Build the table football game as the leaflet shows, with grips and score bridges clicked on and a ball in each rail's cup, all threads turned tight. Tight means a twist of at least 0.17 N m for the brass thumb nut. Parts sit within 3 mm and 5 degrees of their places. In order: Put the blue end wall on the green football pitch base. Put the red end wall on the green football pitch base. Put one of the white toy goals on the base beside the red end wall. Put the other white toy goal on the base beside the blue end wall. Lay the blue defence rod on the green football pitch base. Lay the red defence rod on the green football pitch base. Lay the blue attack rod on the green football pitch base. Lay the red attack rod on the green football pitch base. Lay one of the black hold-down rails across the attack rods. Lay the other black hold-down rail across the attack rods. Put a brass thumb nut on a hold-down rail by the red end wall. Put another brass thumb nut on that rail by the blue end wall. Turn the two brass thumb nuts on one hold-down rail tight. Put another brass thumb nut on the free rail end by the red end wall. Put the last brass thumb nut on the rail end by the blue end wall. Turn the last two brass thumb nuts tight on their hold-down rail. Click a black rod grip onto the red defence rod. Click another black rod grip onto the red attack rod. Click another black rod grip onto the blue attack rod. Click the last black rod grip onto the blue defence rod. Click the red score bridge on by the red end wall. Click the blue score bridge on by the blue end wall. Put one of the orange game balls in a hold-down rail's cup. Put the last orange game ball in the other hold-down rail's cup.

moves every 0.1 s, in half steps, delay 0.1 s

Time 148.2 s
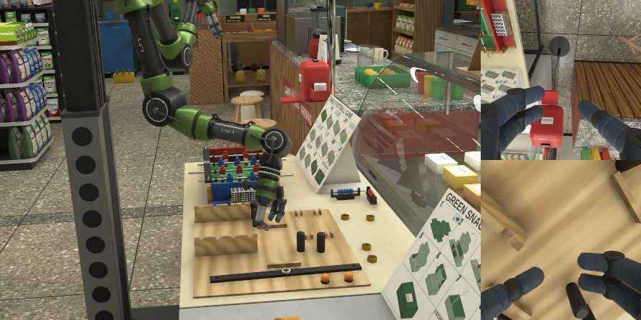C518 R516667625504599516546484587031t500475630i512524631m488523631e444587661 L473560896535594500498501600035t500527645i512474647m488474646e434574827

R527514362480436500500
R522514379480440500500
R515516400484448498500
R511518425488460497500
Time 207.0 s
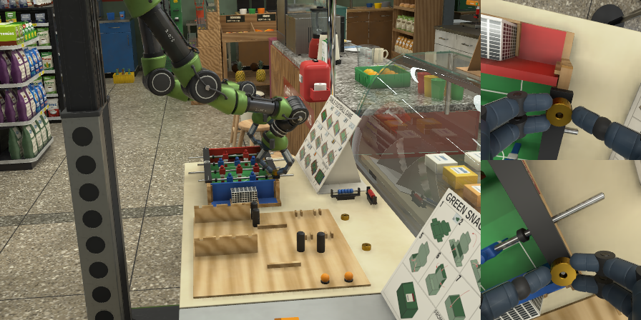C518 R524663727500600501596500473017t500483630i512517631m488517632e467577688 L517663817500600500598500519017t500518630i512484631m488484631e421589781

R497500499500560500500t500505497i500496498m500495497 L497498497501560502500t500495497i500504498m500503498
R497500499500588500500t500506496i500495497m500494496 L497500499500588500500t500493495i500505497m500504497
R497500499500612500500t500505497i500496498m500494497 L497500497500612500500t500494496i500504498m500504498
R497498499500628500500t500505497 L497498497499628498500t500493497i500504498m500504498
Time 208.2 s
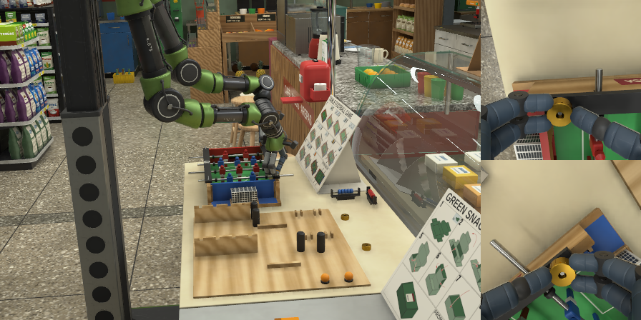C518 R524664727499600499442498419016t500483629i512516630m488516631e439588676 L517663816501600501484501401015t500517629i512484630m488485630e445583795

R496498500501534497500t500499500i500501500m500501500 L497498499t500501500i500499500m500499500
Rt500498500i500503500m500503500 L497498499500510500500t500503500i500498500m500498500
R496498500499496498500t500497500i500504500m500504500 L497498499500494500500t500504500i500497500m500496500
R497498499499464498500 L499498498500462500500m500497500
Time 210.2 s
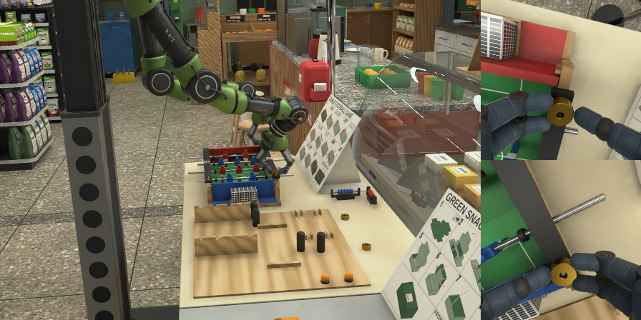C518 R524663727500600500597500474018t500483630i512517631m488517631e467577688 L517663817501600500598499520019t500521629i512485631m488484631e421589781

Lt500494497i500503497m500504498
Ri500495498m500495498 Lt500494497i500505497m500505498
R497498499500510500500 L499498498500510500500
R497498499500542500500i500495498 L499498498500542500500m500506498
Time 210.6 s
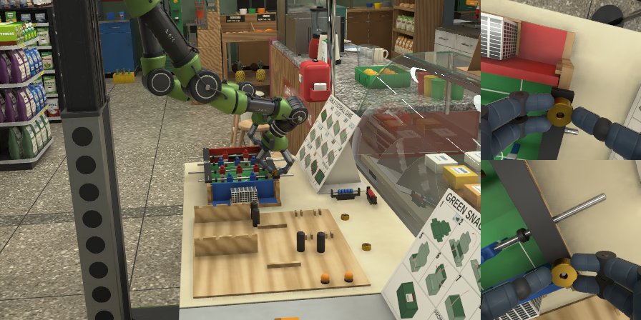C518 R524664727500600500596500474017t500483629i512517631m488517630e467577689 L517664817501600500598499520016t500518628i512485631m488484630e421589781

R499498498500574500500 L497498499500574500500
R499498498500600500500t500503499i500497499m500496499 L497498499500600500500
R499498498500620500500i500496498m500496498 L497498499500620500500
R499498498502636499500t500504498m500496498 L499498498500634500500
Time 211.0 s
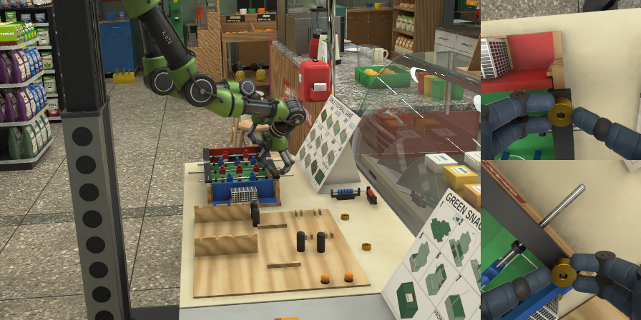C518 R524664727500600499580499440017t500483629i512517631m488517631e462580685 L516664817500600500599501483015t500518628i512486631m488485630e423589783

R499498498502642499500t500505497i500496498m500496498 L498498496499642498500
R499498498502644499500 L497498497497644499500
R499498498502644499500 L497498497497646499500
R497498499503638497500 L497498497498638501500
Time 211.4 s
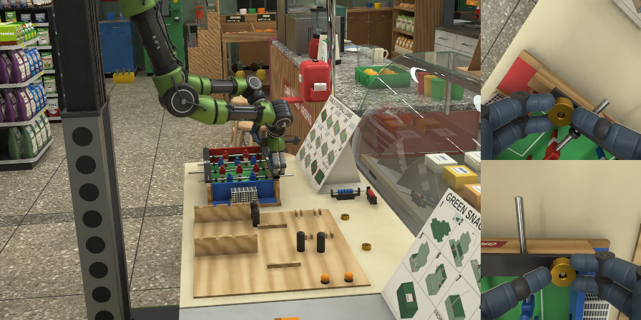C518 R524664727499600498509498400017t500483629i512517630m488517630e448586679 L517664817500600501553501415015t500518628i512486631m488485630e434587789

R497498497502624495500 L497498497498624501500
R497498497502612495500t500505498 L497498497499612503500m500504498
R497498499503584497500t500503499i500498499m500498499 L497498497499584503500t500498499i500502499m500502499
R497498499501548497500t500501500i500501500m500501500 L495498498499548503500t500501500i500499500m500500501
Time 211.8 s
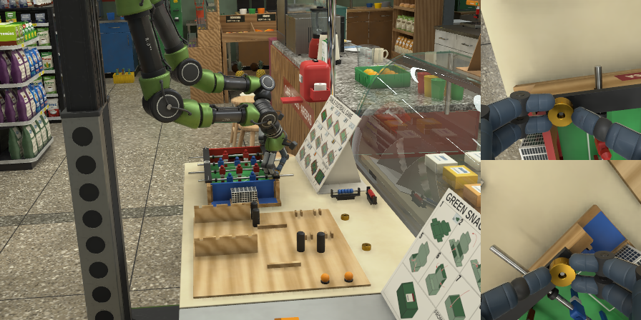C518 R524664727499600499435499424017t500482629i512516630m488516630e438588676 L517664817501600501477501403015t500518628i512486631m488485630e446583795

R497498499501520497500t500499500i500502500m500502500 L495498498499520503500t500502500i500498500m500498500
Rt500497500i500503500m500503500 Lt500503500i500497500m500497500
R497498499499480498500 L497498499500482500500
R497498499498446501500m500502500 L499498498500446500500t500501500m500498500
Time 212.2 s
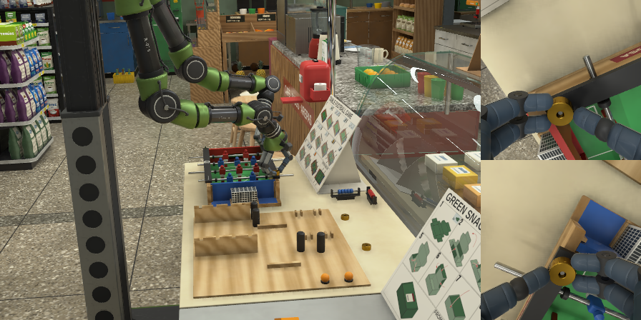C518 R524664727500600500420500440020t500481629i512518630m488518630e436588676 L516664816500600500457500410019t500521628i512484631m488484631e450581796

R497498499500416500500 L499498498500414500500t500499500i500496500m500497500
R497498499500390500500i500501500m500501500 L499498498500390500500i500497500
R497498499502372499500 L499498498500374500500t500500501
R500496500502362499500 L499498498500364500500
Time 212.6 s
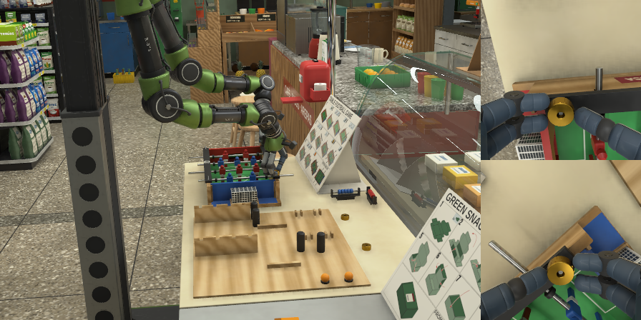C518 R524664727500600499454499411024t500479629i512520630m488520630e439588676 L517664817500600500500500400023t500521628i512480631m488480631e443584794

R500496500503358501500 L499498498499358498500
R500498500501356502500 L497498499501356497500
R497498499501358502500 L497498499501358497500
R497498499499368503500t500499500 L499498498501368497500
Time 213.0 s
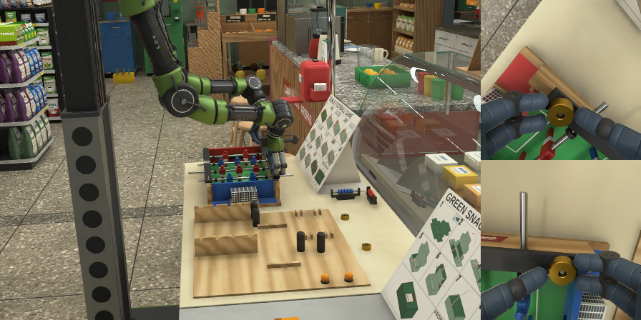C518 R524664727501600499538499407024t500479629i512520631m488520630e452584680 L517664817499600500576501435024t500522629i512480631m488480631e430588787

R497496497499380503500 L499498498501380497500
R497496497499396503500t500505500i500495500m500495500 L500496500503398497500t500495500i500505500m500505500
R497498497499432503500t500505500 L500496500503434497500
R497498499498466501500t500505500i500495500m500495500 L499498498503468497500t500501500i500505500m500505500
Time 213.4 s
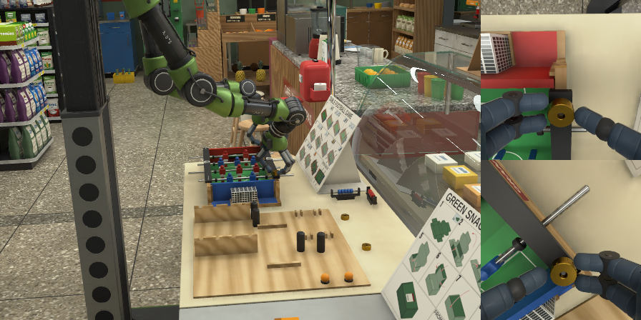C518 R524664727501600501591500459023t500479629i512520631m488519630e464579687 L517664817499600499600501505023t500521630i512481631m488481631e422589782

Rt500501500i500499500m500499500 L498500496502488499500t500502500i500506500m500500499
R497498499498504501500t500502499i500498499m500498499 L499498498500504500500t500498499i500501499m500501499
R497500499500538500500t500504497i500496498m500496498 L499498498500538500500t500494498i500502498m500503498
R500500500500572500500t500506496i500495497m500494497 L499498498500572500500t500492497i500503497m500504498
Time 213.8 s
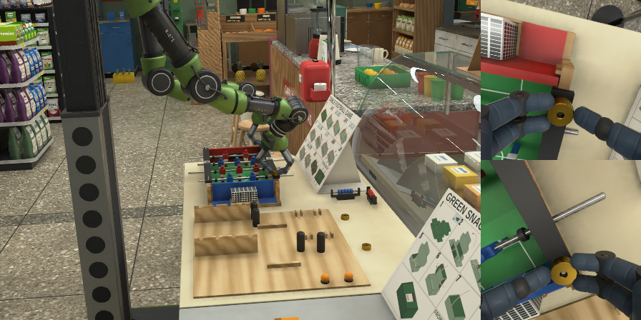C518 R523663727500600500596500473018t500482630i512517631m488518631e467577688 L517663817500600500598500519019t500520630i512485631m488483630e421589781

R497500499499598498500 L497500499500598500500t500495498m500503499
R497498499499618498500 L497498497500618500500
R497498499500632500500t500505498i500496499 L497498497500634500500m500503499
R497498499502642499500 L497498497499642498500t500495498m500504499
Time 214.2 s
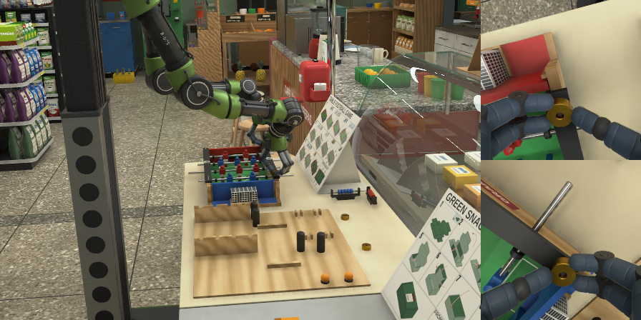C518 R524664727501600499569499428016t500483628i512516630m488517631e459581683 L517664817499600500594501467016t500518629i512485630m488484630e425589784

R497498499502644499500i500496498 L497498499497644499500t500494497i500505498
R497498497502644499500 L497498499498644501500
R497500497503638497500 L497498499498638501500m500504498
R497498499503626497500 L497498499498624501500
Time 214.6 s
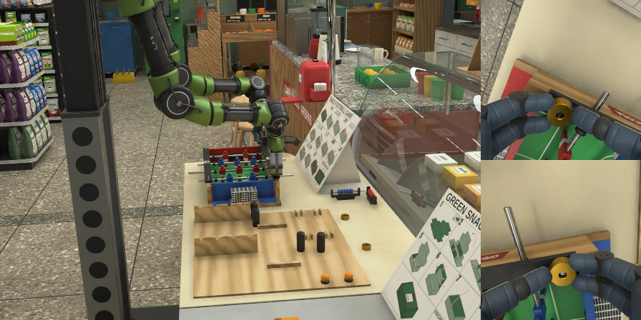C518 R524664727499600498489498401016t500483629i512516630m488517631e445587678 L517664816501600501534501406016t500518629i512485630m488484630e437586791

R497498499503614497500 L496498500498612501500
R497498499501586497500t500503499i500498499m500497499 L495498498501586502500t500497498i500502499m500502499
R496498500500550496500t500501500i500500501m500500501 L496498500501552502500t500500499i500501500m500501500
R496498500499522498500t500499500i500502500m500502500 L497498499501522502500t500502500i500499500m500499500
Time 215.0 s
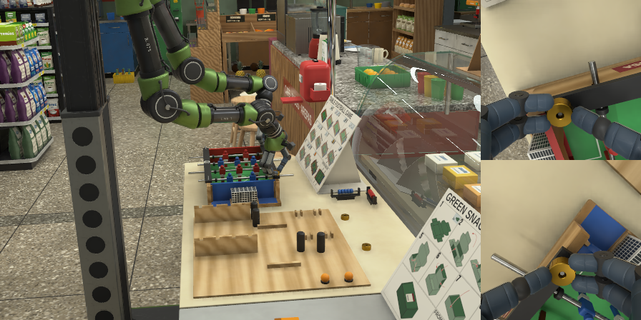C518 R524664727499600500427499432016t500483629i512516630m488517631e437588676 L517664816501600500465500406016t500518629i512485630m488484630e448582796

R496500500499508498500t500497500i500503500m500503500 Lt500503500i500497500m500497500
R497500499499484498500i500503499m500503499 L497498499500484500500
R497500499499448498500 L497498499500448500500
R499498498500418500500t500499499m500501500 L497498499500418500500i500497500m500498500
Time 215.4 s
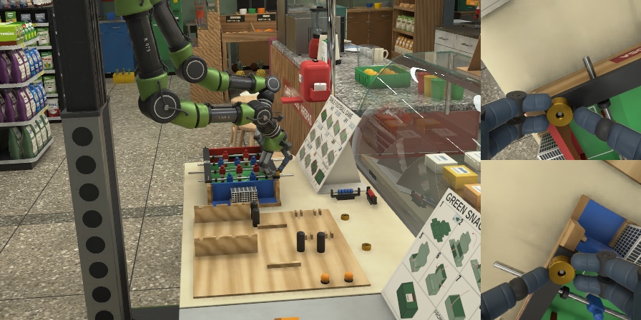C518 R524664727500600500422500438022t500480629i512518630m488519631e436588676 L517664816501600500458500409022t500521629i512482631m488482630e449581796

R499498498500394500500t500499499 L499498498500392500500
R499498498500374500500 L499498498500376500500
R498498501502362499500i500501500 L499498498499364498500
R498496501503358501500t500500501 L499498498499358498500
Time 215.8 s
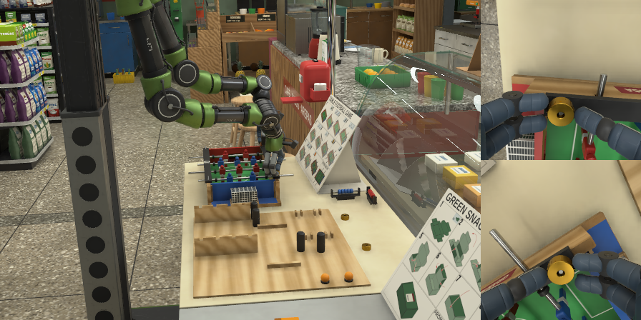C518 R524664727500600498470498404024t500479629i512519630m488520631e441587677 L517664817500600501517501402024t500521629i512480631m488480630e441585793

R499498498501356502500 L499498498499356498500
R499498498501356502500 L499498498501358497500
R499498498499366503500 L499498498501368497500
R497496499499380503500 L500498500503382497500
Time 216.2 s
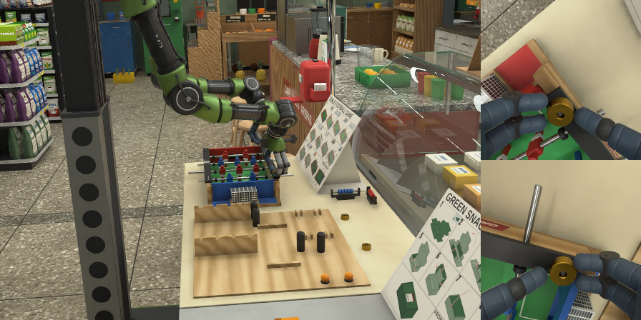C518 R524664727501600500555499417024t500479629i512520630m488520631e456583682 L517664817499600500587501451024t500521629i512479631m488480630e428588786

R497496497499396503500t500503500i500497500m500497500 L500496500503396497500t500497500i500503500m500503500
R497496497499428503500t500505500i500496500m500495500 L500496500503428497500t500496500i500505500m500505500
R497498497498460501500t500505500i500496501m500495500 L501496497501460497500t500496500i500505500
Rt500505500i500496501m500495500 Lt500500501i500505500m500505500
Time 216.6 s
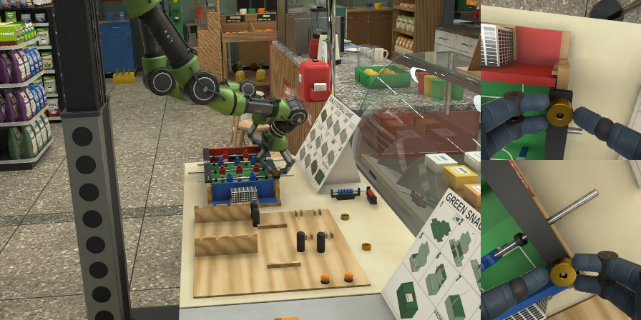C518 R524664727500600501595500468020t500481630i512518630m488518631e466578688 L517664817500600500599500514020t500519629i512482631m488482630e421589782

Rt500500499i500498500m500500499 Lt500499500i500501500m500501500
Rt500502499i500499499m500498499 Lt500497498i500502498m500501499
Rt500505497i500497498m500496498 Lt500494496i500503497m500502498
Rt500507496i500495497m500494497 Lt500493497i500504498m500504498
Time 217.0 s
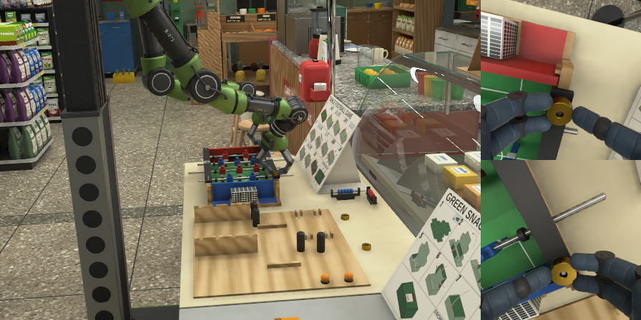C518 R524664727501600500597499474017t500483629i512517631m488517631e467577689 L517663817500600500598500520018t500519630i512484631m488484631e421589781

Rt500504498i500497498m500496498 L497498499t500494497
R497498499500516500500 L497498499500516500500i500505498
R498498501500550500500 L497498499500548500500
R498498501500580500500 L497498499500580500500
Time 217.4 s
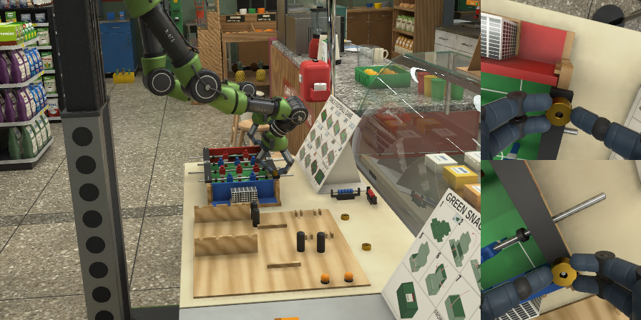C518 R524664727501600500596499472016t500484629i512517630m488517631e466577688 L517664817500600500598500518016t500517629i512483630m488484630e421589781

R500498500500606500500 L497498497502606499500
R499498498502624499500 L497498497499624498500
R499498498502636499500i500496498m500495498 L497498497499638498500
R499498498502640499500t500505497 L497498499497642499500
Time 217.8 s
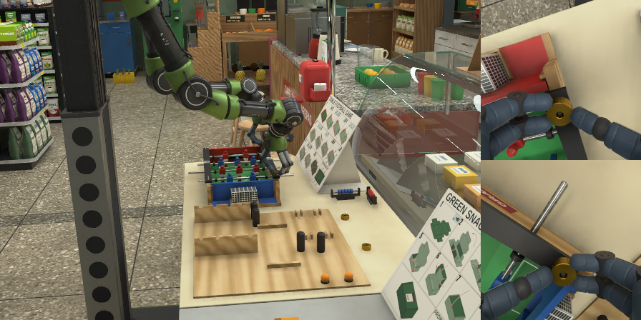C518 R524664727500600499564499423016t500484629i512516630m488517631e458582683 L517664816499600501592501461016t500518629i512484630m488485630e426589784

R499500498502642499500m500495498 L496498500497644499500
R497500499501644497500i500496498 L496498500497644499500
R497498499501634497500 L496498500498636501500
R497498499503620497500 L496498500498622501500
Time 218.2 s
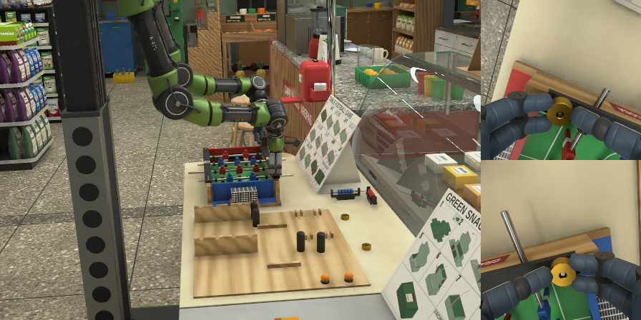C518 R524664727499600499481498402016t500484629i512516630m488516630e444587678 L517664816501600501529501404016t500518629i512484630m488485630e438586792

R497498499503606497500t500505498 L496498500499608503500t500495498
R497498499500576496500t500502499i500499499m500498499 L496498500499576503500t500498499i500502499m500501499
R497498499498540496500t500499500i500501500m500501500 L496498500499542503500t500501500i500499500m500499500
R496498500499514498500t500498500i500502500m500502500 Lt500502500i500498500m500498500
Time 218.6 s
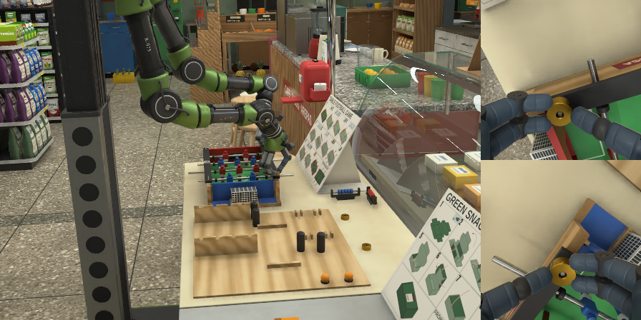C518 R524664727499600500424500434016t500483629i512516630m488516631e437588676 L516664816501600500463500407016t500518629i512484630m488485630e448582796

Rt500497500i500503500m500503500 Lt500503500i500497500m500497500
R497500499499474498500i500503500m500503500 L497498499500474500500
R497500499499438498500 L499498498502438499500t500501500
R499498498500408500500i500501500 L499498498500408500500i500499500m500498500
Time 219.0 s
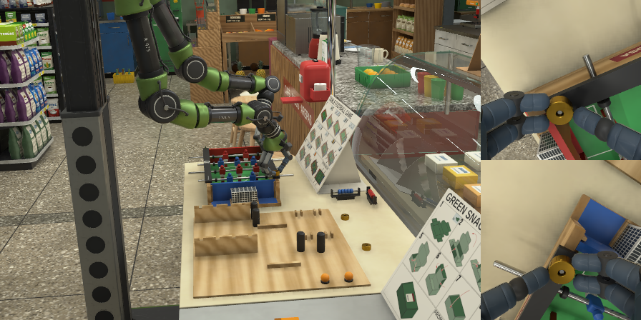C518 R524664727500600500423500436022t500480629i512519630m488519631e436588676 L516664816500600500460500408022t500521629i512481630m488482630e449581796

R499498498500386500500t500499500 L502498499500386500500
R499498498500370500500 L500498500499372498500
R500498500502360499500 L499498498499362498500
R498496501503358501500 L499498498499358498500
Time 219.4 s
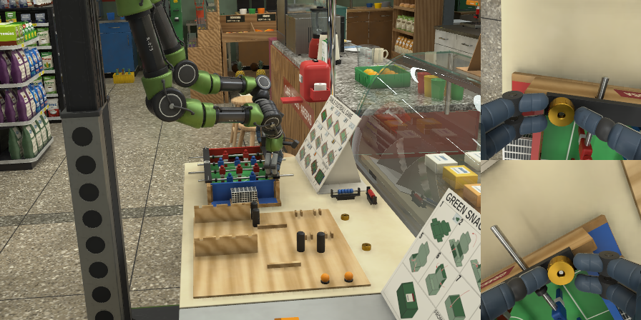C518 R524664727500600499477499403024t500479629i512520630m488520631e442587677 L517664817499600500524500403023t500521629i512480631m488480630e440585793

R497496499501358502500 L499498498501356497500
R497498499499360503500 L499498498501360497500
R497498497499370503500 L499498498501372497500
R497498497499384503500t500499500 L500496500501384497500
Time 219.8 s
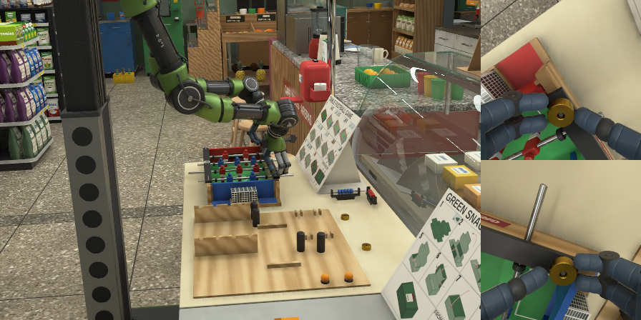C518 R524664727501600500560499420024t500479629i512520630m488520631e457583682 L516664817499600500590501457024t500521629i512480631m488480630e427588785

R497498497499404503500t500505500i500495500m500495500 L500496500503404497500t500500501i500505500m500504501
R497498499499438503500t500505500 L500498500503438497500
R497498499498470501500t500505500m500495500 L499498498i500505500m500504500
R497498499498490501500t500501500i500499500m500499500 Li500505500m500502500
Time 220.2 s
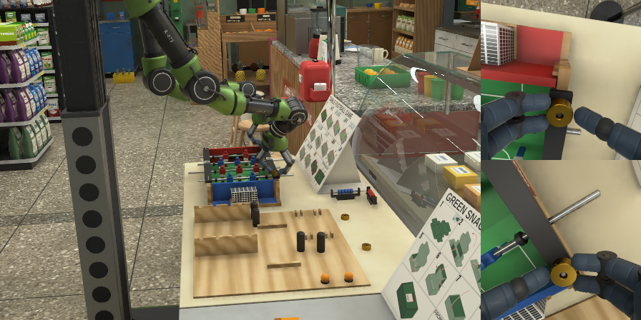C518 R524664727500600501595500469018t500482629i512517631m488517631e466577688 L517664817500600500599500516021t500521630i512483631m488482631e421589782

R497498499498506501500t500502498i500499499m500498498 L499498498500508500500i500505500m500500499
R497498499500540500500t500504497i500497498m500496497 L499498498500540500500t500498499i500501499m500501499
R499498498500574500500t500506497i500495498m500494497 L499498498500572500500t500495498i500502498m500503499
R499498498500602500500t500505497 L499498498500600500500t500493496i500503497m500505498
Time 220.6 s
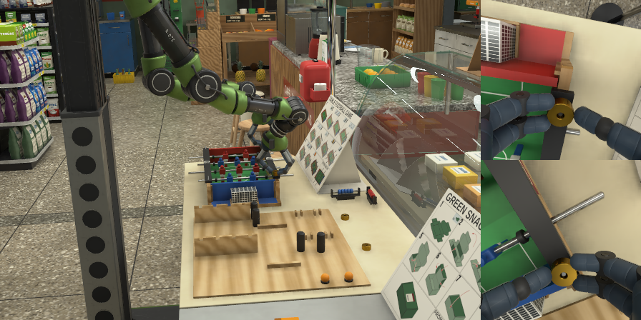C518 R524664727500600500594500466017t500483629i512517631m488517631e466577688 L517664817500600500599500512019t500521630i512486631m488484630e421589782

R499498498499622498500i500495498 L499498498500620500500i500504498
R497498499499634498500 L499498498499636498500i500504498m500505498
R497498499502642499500 L499498498499642498500t500495498
R497498499502644499500 L499498498497644499500
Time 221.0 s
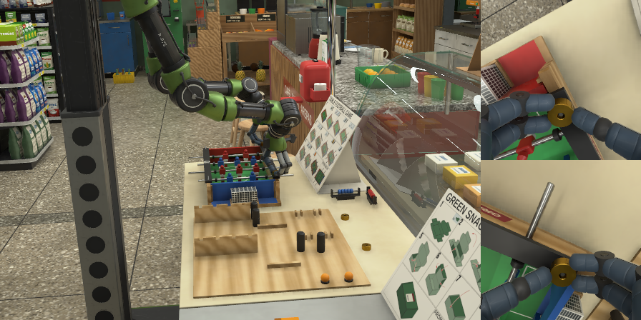C518 R524664727500600498551498414016t500483629i512516630m488516631e456583682 L517664817499600501584501446016t500518628i512486630m488485630e428588786

R497498499504646498500 L498498496498644501500
R497498499503638497500 L497496497498638501500
R496498500503624497500 L497496497498626501500
R496498500503612497500t500505498i500496498m500496498 L497496497498612501500
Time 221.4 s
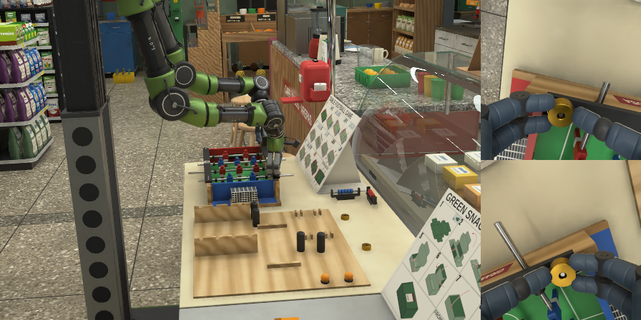C518 R524664727499600499466498406016t500483629i512516630m488516631e442587677 L517664817501600501512501401016t500519629i512486630m488485630e441585793

R496498500503584497500t500503499i500498499m500498499 L497496497499584503500t500498499i500502499m500502499
R496498500501548497500t500499500i500501500m500501500 L497496497499548503500t500501500i500500499m500500499
R496498502501520497500t500498500i500502500m500502500 L497498497499520503500t500502500i500498500m500498500
Rt500497500i500503500m500503500 Lt500503500i500497500m500497500
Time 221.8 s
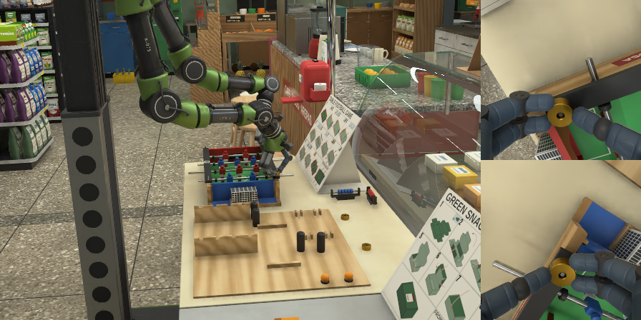C518 R524664727499600500422500437017t500482629i512516630m488516631e437588676 L517664816501600500459501409017t500519629i512485630m488484630e449581796

R496498500499480498500i500503500m500503500 L497498499500480500500
R497498499497446499500 L497498499500446500500t500500499
R499498498500416500500m500502500 L497498499500416500500t500499500i500497500m500498500
R499498498500392500500t500499500 L499498498500390500500t500500501
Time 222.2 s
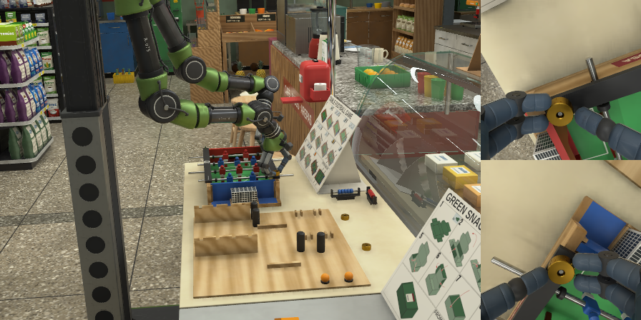C518 R524664727500600499429499430023t500480629i512520631m488519631e437588676 L516664816500600500468500405022t500521629i512483630m488481630e448582796

R499498498501372502500 L499498498500372500500
R500498500502362499500 L499498498499362498500
R500496500503356501500 L499498498499358498500
R497498499503356501500 L497498499499358498500
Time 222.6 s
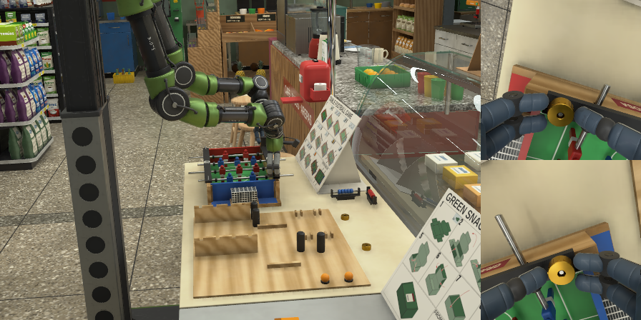C518 R524664727500600499494499400025t500479629i512520631m488521631e445587678 L517664816499600500540501409024t500521629i512480630m488480630e437586791

R497498499501358502500 L497498499501358497500
R497498499499368503500 L500498500501368497500
R497496499499382503500 L500498500503382497500
R497496497499398503500t500504500i500496500m500496500 L502496499503400497500t500496500i500504500m500504500
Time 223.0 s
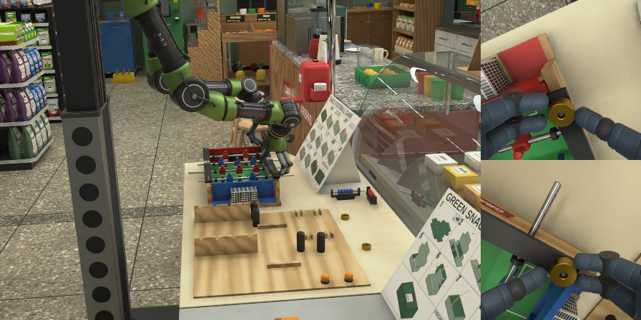C518 R524664727501600500572499431025t500479629i512520631m488521631e459581684 L516664817499600499596501472024t500521629i512480630m488480630e425589784

R497498497499430503500i500495500m500495500 L500498500503432497500t500495500i500505500
R497498497498464501500t500505500i500495500m500495500 L499498498501464497500t500495500i500505500m500505500
R497498499t500505501i500500499m500500499 Lt500501500i500505500m500500501
R497498499498496501500t500501499i500499499m500498499 Lt500499499i500501500m500501500
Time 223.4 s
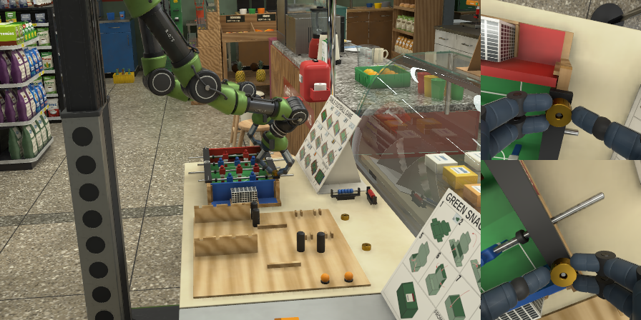C518 R524664727500600501596500472018t500482629i512517631m488517631e467577688 L517664817500600500598500519017t500518630i512484631m488482631e421589781

Rt500503497i500496498m500496498 Lt500496498i500502499m500502499
Rt500504496i500494497m500494497 L499498498t500493496i500502498m500504498
Lt500495498i500501499m500502499
R497498499500502500500t500505498i500494498 Li500502499m500502499
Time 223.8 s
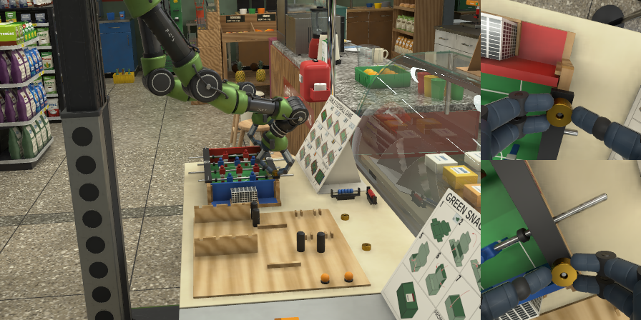C518 R524664727500600500597500474017t500483629i512517631m488517631e467577689 L517664817500600500598500520017t500518629i512484631m488483631e421589781

R497498499499526498500 L497498499500524500500t500496498
R497498499499560498500 L497498497500560500500m500503499
R497498499500588500500t500505497i500495498 L497498497500588500500t500495497i500504498
R499498498502610499500 L497498497500612500500m500504498
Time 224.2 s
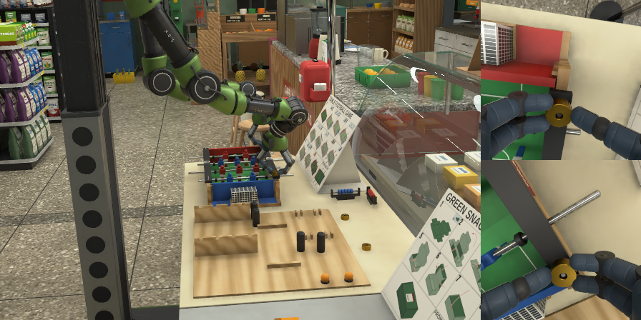C518 R524664727500600499592499460017t500483629i512517630m488517630e465578687 L517664817500600500600500506016t500518629i512484630m488483630e422589782

R499498498502628499500 L497498497499628498500t500494497
R499498498502640499500 L497498497499640498500
R499498498502644499500 L497498497499644498500
R498498496502644499500 L497498497497644499500
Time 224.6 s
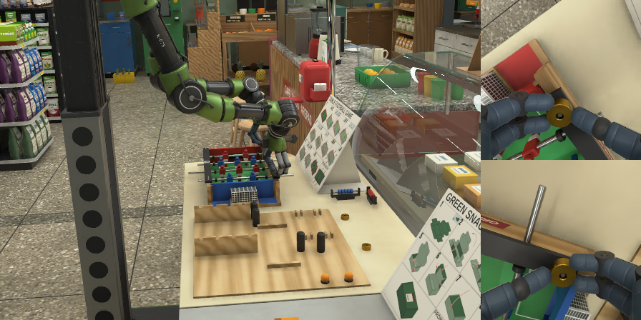C518 R524664727500600499540499409017t500483629i512516630m488517630e454584681 L517664817500600501578501437016t500518629i512485630m488484630e429588787

R497498497501642497500 L495498498498642501500
R497498497501630497500 L495498498498632501500
R497498499503616497500 L495498498499618503500
R497498499503600497500t500504498i500497499m500497499 L495498498499600503500t500495498i500503499m500502499
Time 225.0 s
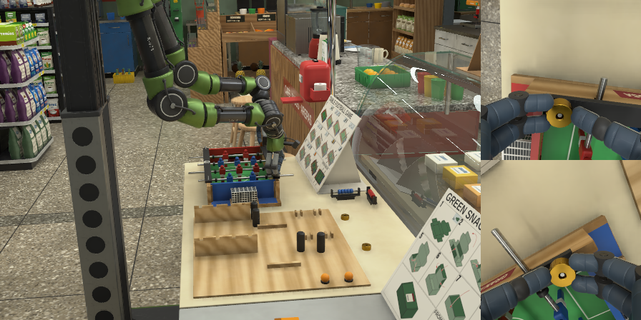C518 R524664727499600499456498410017t500482629i512516630m488516630e441587677 L517664816501600501502501400016t500518629i512485630m488484630e442584794

R497498499500566496500t500501500i500499500m500499500 L496496500499566503500t500499500i500501500m500501500
Rt500499500i500501500m500501500 Lt500501500i500499500m500499500
R497498499499510498500t500498500i500502500m500502500 L496498500500510500500t500503500i500498500m500498500
R497498499500496500500t500498500i500503500m500503500 L496498500500496500500i500497500m500497500
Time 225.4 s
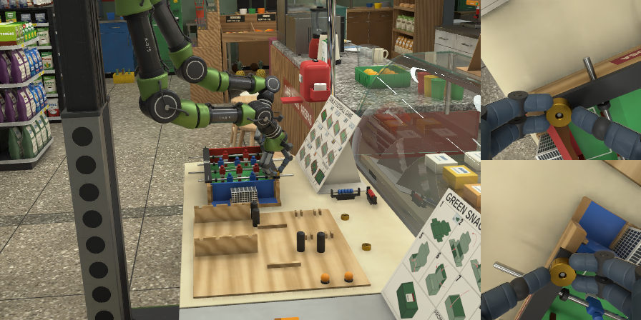C518 R524664727500600500421500438018t500481629i512516631m488517631e436588676 L517664816500600500457500409018t500518629i512484631m488483630e450581796

R497498499500464500500 L497498499500464500500t500502500
R497498499500430500500 L500498500500430500500t500501500
R497498499500402500500 L500498500500402500500i500498500
R497498499500382500500i500501500 L499498498500382500500
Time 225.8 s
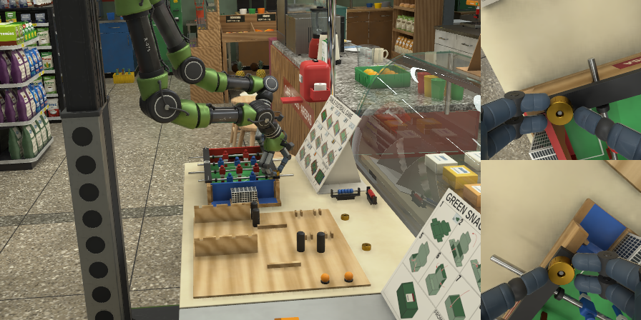C518 R524664727499600499434499425023t500480629i512519631m488520631e437588676 L516664816500600500475500403023t500521629i512481631m488480630e447582795

R497498499502366499500t500499500 L499498498499366498500
R500498500502358499500 L499498498499360498500
R500498500503356501500 L499498498499356498500
R498498501501356502500 L499498498501356497500
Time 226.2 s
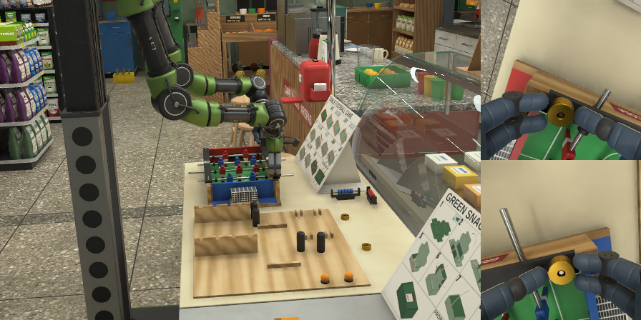C518 R524664727501600499505499400024t500479629i512520631m488520631e447586678 L517664817499600500550501413024t500521629i512480631m488480630e435586790

R497498499499362503500 L499498498501362497500
R497496497499376503500m500501500 L500496500501376497500
R497496497499388503500 L500496500503388497500
R497498497499414503500t500505500i500495500m500495500 L502496499503414497500t500495500i500505500m500505500
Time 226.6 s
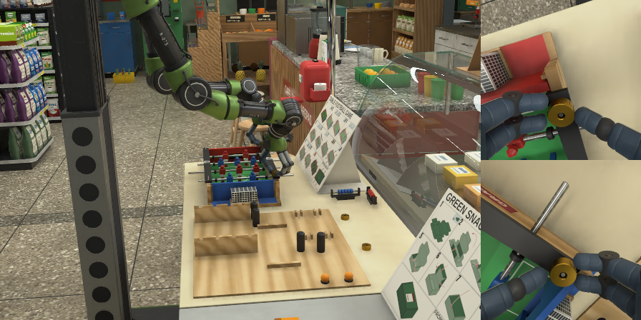C518 R524664727501600500578499438024t500479629i512520631m488520631e461580684 L516664817499600499598501481024t500521629i512480631m488480630e424589783

R497498497499448503500 L501496497503450497500
R497498499498478501500t500505500i500495500m500495500 L499498498501480497500t500495500i500505500m500505500
R497498499t500499500m500501499 Lt500499500i500501500m500501500
R497498499498516501500t500502499i500498499m500498499 L497498499500516500500t500497498i500502499m500502499
